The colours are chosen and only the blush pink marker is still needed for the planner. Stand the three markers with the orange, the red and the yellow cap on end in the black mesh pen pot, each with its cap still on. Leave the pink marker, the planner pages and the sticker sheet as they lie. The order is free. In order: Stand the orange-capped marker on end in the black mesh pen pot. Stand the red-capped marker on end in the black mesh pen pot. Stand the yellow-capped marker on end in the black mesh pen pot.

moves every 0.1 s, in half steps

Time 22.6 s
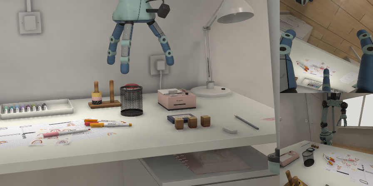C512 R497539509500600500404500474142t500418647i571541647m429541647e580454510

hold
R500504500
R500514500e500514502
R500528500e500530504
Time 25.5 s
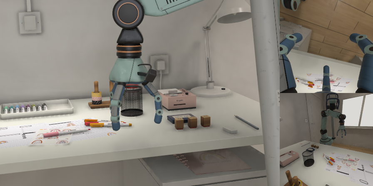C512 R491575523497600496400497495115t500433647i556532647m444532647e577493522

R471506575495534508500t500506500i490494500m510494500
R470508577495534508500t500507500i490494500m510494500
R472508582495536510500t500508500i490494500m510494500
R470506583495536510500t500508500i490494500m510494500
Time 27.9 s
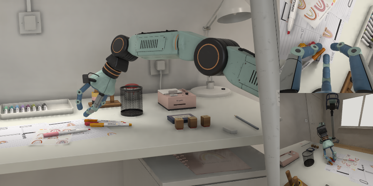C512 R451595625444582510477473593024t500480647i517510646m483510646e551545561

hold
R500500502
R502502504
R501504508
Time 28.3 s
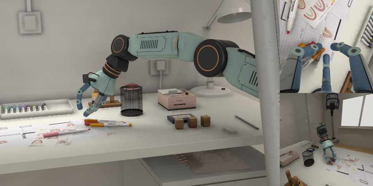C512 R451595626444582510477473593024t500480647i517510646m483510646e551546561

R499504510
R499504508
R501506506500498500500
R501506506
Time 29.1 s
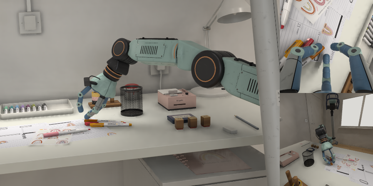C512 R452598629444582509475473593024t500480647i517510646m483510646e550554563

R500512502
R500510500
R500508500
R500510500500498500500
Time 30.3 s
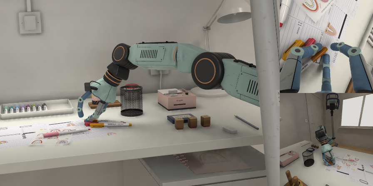C512 R451603629444582509474473593024t500480646i517510646m483510646e550554564

hold
hold
hold
R500498500
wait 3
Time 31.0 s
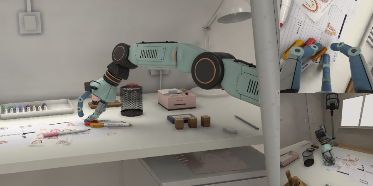C512 R451602629444582509474473593024t500480646i517510646m483510646e550554564

R500502502t500505500i496498500m508495500
R500504502
R500504502t500505500i496498500m504497500
Rt500505500i496498500
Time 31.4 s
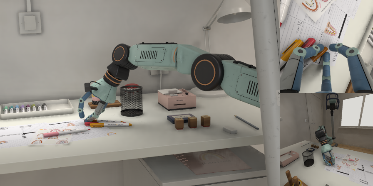C512 R451603629444582509474473593014t500485647i513508646m488507647e550555564

Rt500499500i496498500
R500498500t500503498i497498498m505497497
R502484500502500502500t500509495i490494493m514492492
R504466500502502502500t500516492i484491488m520488487
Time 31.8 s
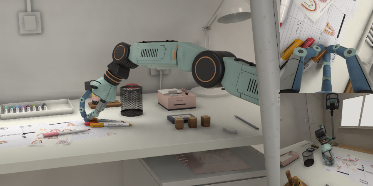C512 R452599629443581510475472593002t500488645i505502642m493507645e551551563

R510446501504514504500t500516491i484491489m519487487
R512434503507524507500i488494492
R516426506509528511500t500511494i492496495m514488489
R515430510511528513500t500512493i490495494m516487487
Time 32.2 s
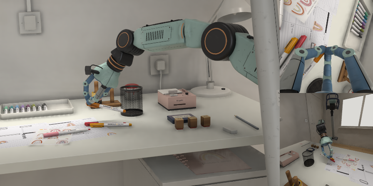C512 R454586631440577524493466594000t500490644i503501640m494508645e556535559

R517434514512528517500t500507496i496498498m510490492
R519434516514526519500t500509496i494497497m512489491
R520438520514524521500t500507496i496498498m510490492
R522444524512524523500t500509495i494497496m512489490
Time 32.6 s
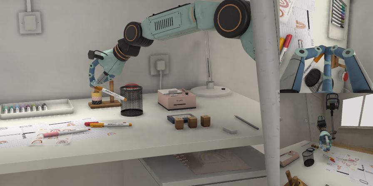C512 R458572635436564543517458589000t500490644i503501641m494508645e563520554

R523446528514522525500t500508496i496498498m510490492
R525448531513520527500i495498497m511489491
R527452535513518529500i496499498m510490492
R528456539513516529500
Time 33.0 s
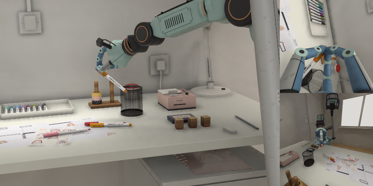C512 R464560643432544558539456581000t500490645i504501641m494508645e570512551

R530460541513514529500i495498497m511489491
R532462545513512531500
R533468549513510531500
R535474552513508533500
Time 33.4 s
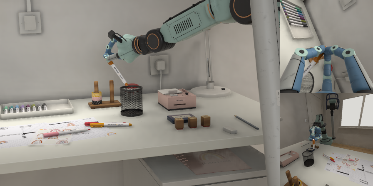C512 R470551653429522567556460573000t500490645i503501641m494508645e573511553

R537478554513506533500t500510495i493497496m513488490
R541484556511504533500t500512493i491496494m515487488
R540492560511500533500t500513493i490495493m516487487
R540500560513498533500
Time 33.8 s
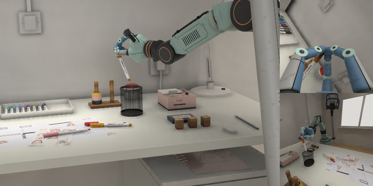C512 R479548666427498569566471569000t500490644i503501641m494508645e575516559

R537506554511498527500i490495494
R532506545510498521500
R520504526507500513500
Rt500510494i492496495m514488489
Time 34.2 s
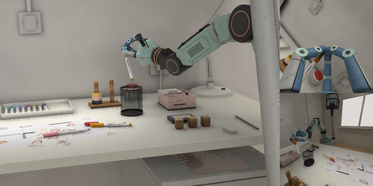C512 R484548674428485568569476568000t500490644i503501641m494508645e575524566

Rt500507496i496498498m510490492
hold
hold
hold
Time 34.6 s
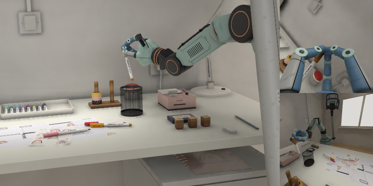C512 R484548674428485568569476568000t500490645i503501641m494508645e575524566

hold
R501500488
R505500474500500502500
R507508465500500504500
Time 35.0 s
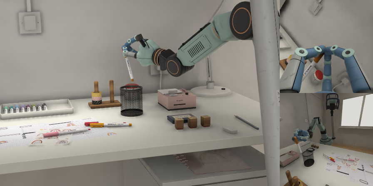C512 R485549670428484568569476568000t500490645i503501641m494508645e576522565

R511524467497502506500
R514540477497502506500t500509496i495498497m511489492
R515552485t500508496i496499498m510490492
R515558487500500502500
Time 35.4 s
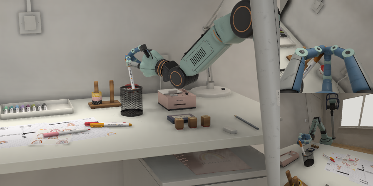C512 R488558665429483569571480568000t500490645i503501641m494508645e576520564

R513556487t500505497i499500499m507492494
R511552489t500503498i501501501m505493496
R509546491i500501501
R507532493t500504498
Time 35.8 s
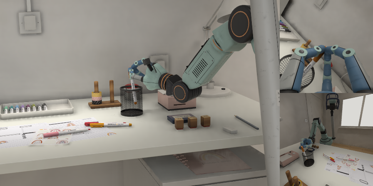C512 R491569663429483569571480568001t500489645i504501641m494507645e575524566

R507524495
R504512498
R500504500
hold
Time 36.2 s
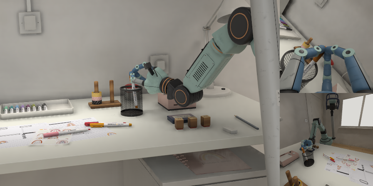C512 R491571662429482569571480568001t500489645i504501642m494507645e575525567

hold
hold
hold
Rt500501499i503503501m502496497
Rt500496501i508506504m495500500
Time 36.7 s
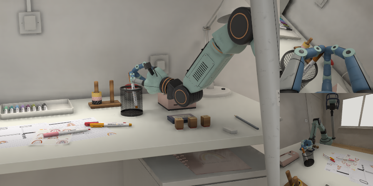C512 R491571662429482569571480568002t500489645i506502642m493506644e575525567

Rt500492502i512508505m490503502
Rt500492502
hold
Rm497501500
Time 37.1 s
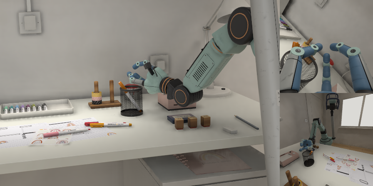C512 R491571662429482569571480568022t500481647i517509647m484510647e575525567

hold
R500498500
R500484498502500502500
R498466496
R491446491503502492500
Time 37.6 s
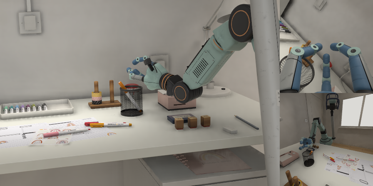C512 R491566662430482569571479567023t500481647i517509647m483510646e575523566

R484434482502504484500
R477430472498506476500
R467434463495504467500
R460446452491500465500
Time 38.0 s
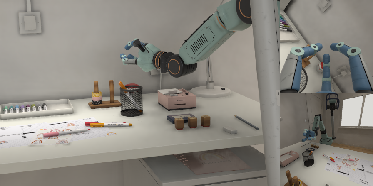C512 R485552655429497571567466566023t500481647i517509647m483510646e578511556

R455458445491498465500
R451472441491494465500
R451486443489490467500
R453498445489488469500
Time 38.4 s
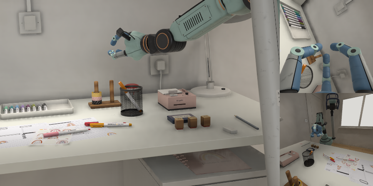C512 R475547642428520566553455571023t500481647i517509647m483510646e580503547

R455508447489486469500
R458516452489484469500
R460522456489484469500
R460530458489482471500
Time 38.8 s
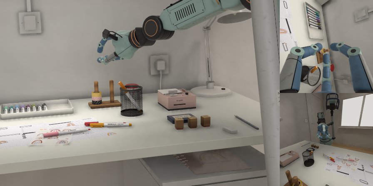C512 R466552632428541556533450580023t500481647i517509647m483510646e577503544

R464536460489482471500
R465540462489480473500
R471542469489480473500
R472546473487478473500
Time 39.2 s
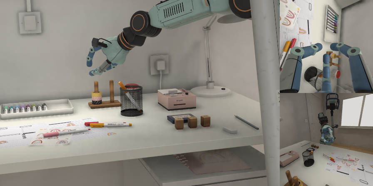C512 R459562623432561541510452587023t500481647i517509647m483510646e571507546

R476552478486478475500
R480556482488478477500
R481558484488476477500
R483562486488474479500
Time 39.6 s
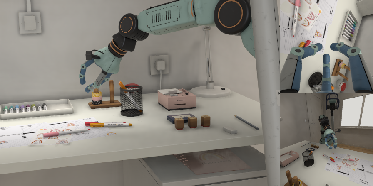C512 R455575619439576523485461591023t500481647i517509647m483510646e563517551

R487564489488474481500
R489564493488472483500
R490566495487472485500
R494566497489478489500
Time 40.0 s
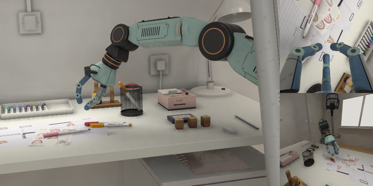C512 R453589616447584504463473589023t500481647i517509647m483510646e554534557

R498556500493486493500
R500532500
hold
hold
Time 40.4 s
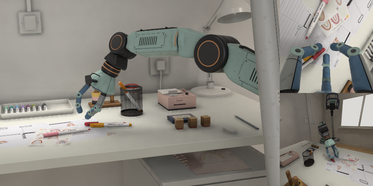C512 R453595616448585500458475588023t500481647i517509647m483510646e551542560

hold
R499506512
R500510520500498500500
R500518516
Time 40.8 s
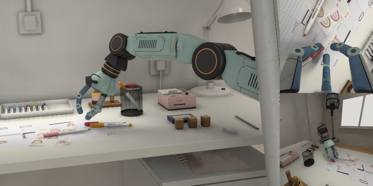C512 R453597619448586499458475587023t500481647i517509647m483510646e550548561

R501524508500498500500
R502524504
R500520502
R500514500
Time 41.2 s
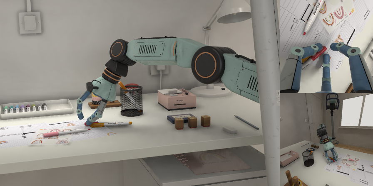C512 R453601619448586499457475587022t500481646i517509647m483510646e550550562

R500510500
R500508500
Rt500499500
R500500500
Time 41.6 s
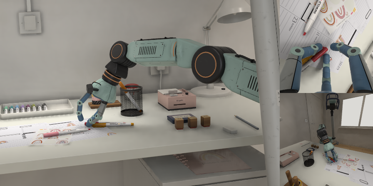C512 R453603619448586499457475587023t500481646i517509647m483510646e550550562

hold
Rt500507501m505497501
hold
Rt500506500
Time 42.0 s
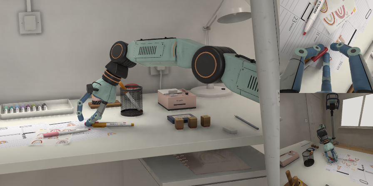C512 R453603619448586499457475587017t500486647i517509647m486508648e550550562

Rm506497499
Rt500504498m506496499
Rt500505498
Rt500507497m506495498
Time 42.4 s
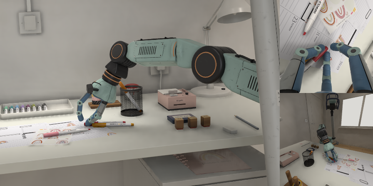C512 R453603619448586499457475587014t500488647i517509647m489508648e550550562

Rt500507497m507493496
Rm508491495
Rm508489494
hold
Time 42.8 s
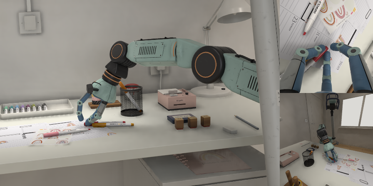C512 R453603619448586499457475587013t500488647i517509647m490507648e550550562

hold
R502482500
R506462503502504502500
R510444505503512508500
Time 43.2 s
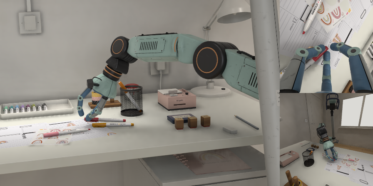C512 R454597620447585501460474588013t500488647i517509647m490507648e551547562

R514432505503520514500
R519428510504526518500
R523430514506530521500
R522436518508530521500
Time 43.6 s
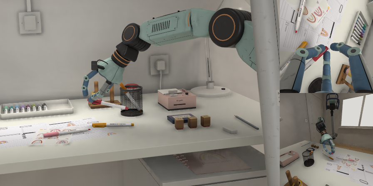C512 R457581623437576516483466593013t500488647i517509647m490507648e560526557

R522440520508528521500
R524444522508528521500
R526446525510528523500
R528448527510528523500
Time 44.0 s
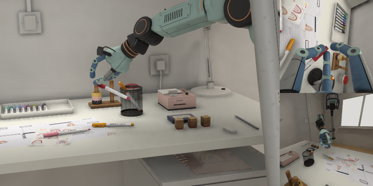C512 R463569629430563534509460591013t500488647i517509647m490507648e569513552

R529452531510526523500
R529458533510526523500
R529460533512528521500
R531462535512528521500
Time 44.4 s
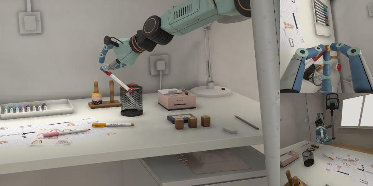C512 R470558638430545556537457582013t500488647i517509647m490507648e576506547

R531466537512526523500
R534470540512526523500
R534476542512526523500
R536478544512526523500
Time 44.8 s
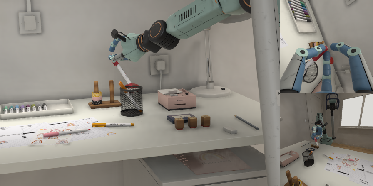C512 R476552646435530570557458571013t500488647i517509647m490507648e577504547

R536482544514526523500
R536484544514526523500
R536488544514526521500
R536492546516526522500
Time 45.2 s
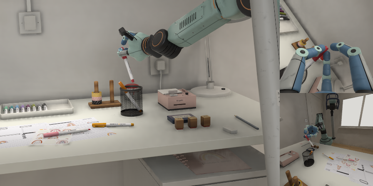C512 R484548656446511583576464554013t500488647i517509647m490507648e577506549

R534494545516526522500
R534500545518526524500
R536502544518524522500
R534506542516520518500
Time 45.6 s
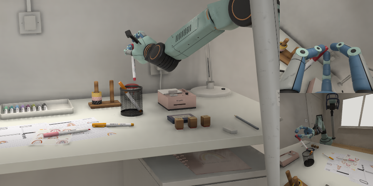C512 R492547667462493592589472535013t500488647i517509647m490507648e573512554

R530508539515518515500
R518506524509512509500
hold
hold
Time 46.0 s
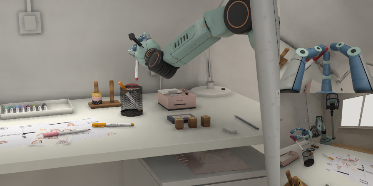C512 R496548671469486594593476527013t500488647i517509647m490507648e570517557

hold
hold
R500500500
R500506496
R499520488500500502500
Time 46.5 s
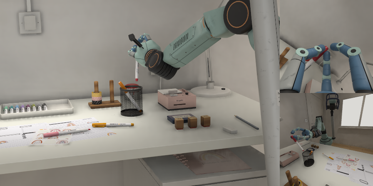C512 R496549670469486594593476527013t500488647i517509647m490507648e570517557

R500534482
R500548478500502502500
R500556478
R498562476
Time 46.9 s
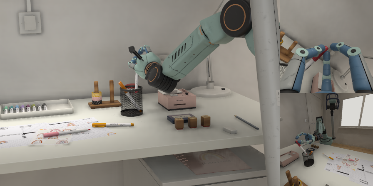C512 R496560665469486594594477527013t500488647i517509647m490507648e568519558

R498558478
R498556480
R498546482
R499534486
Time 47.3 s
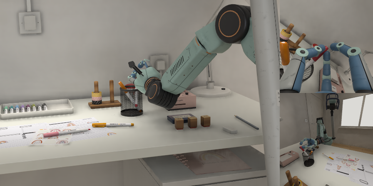C512 R496571661470486594594477527013t500488647i517509647m490507648e565523559

R499522492498500500500
hold
hold
hold
Rt500500499m501499499
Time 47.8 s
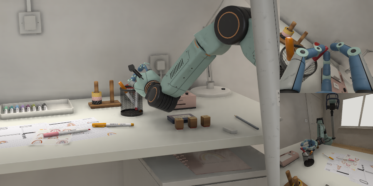C512 R495573660470487594594477527013t500488647i517509647m490507648e565524559

R500496500t500499500m501500500
R500482498502500502500t500498500i502501500m498501500
R498466496502498502500t500497500i504502500m496501500
R495448491498494498500t500493500i505503500m491504499
